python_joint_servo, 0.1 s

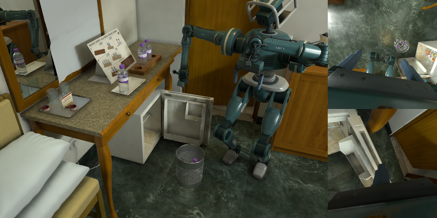R joints 6 97 -80 104 -119 53 -70, 30 -594 597, -49 -33 -80, -84 -8 54, 0. L joints 115 23 -95 84 112 -97 62, 474 81 993, 0 0 -100, 0 -100 0, 110. Torso joints 258. Base. Camera 1659 496 1580, -67 -53 -53, -62 79 0
right.servo_j([0.105, 1.700, -1.399, 1.811, -2.078, 0.926, -1.226])
right.gripper.move(0.000)
left.servo_j([2.002, 0.407, -1.651, 1.471, 1.957, -1.701, 1.075])
left.gripper.move(0.110)
torso.move(0.258)
base.move(0.000, 0.000, 0.000)

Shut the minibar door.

right.servo_j([0.012, 1.690, -1.539, 1.757, -2.199, 0.552, -1.195])
